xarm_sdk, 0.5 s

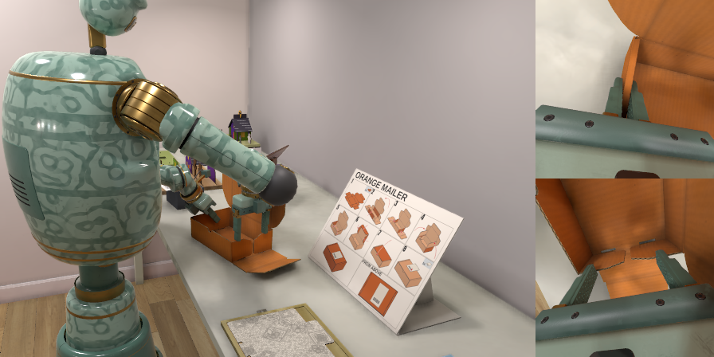R 408 -132 878, -1 1 -100, 100 -6 -1, 88. L 436 91 847, 62 -3 -78, -4 -100 1, 9. Base. Camera -445 -1137 1456, 64 71 -30, 75 -67 3
right.set_servo_cartesian([408.3, -131.6, 878.4, -179.4, -0.5, 86.7])
right.set_gripper_position(682)
left.set_servo_cartesian([436.5, 91.4, 846.9, 179.5, -38.4, -2.1])
left.set_gripper_position(66)
base.move(0.0, 0.0, 0.0)

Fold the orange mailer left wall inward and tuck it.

right.set_servo_cartesian([407.8, -131.7, 868.1, -178.6, -0.4, 86.8])
right.set_gripper_position(684)
left.set_servo_cartesian([436.0, 93.7, 832.6, 179.4, -37.6, -2.1])
left.set_gripper_position(56)
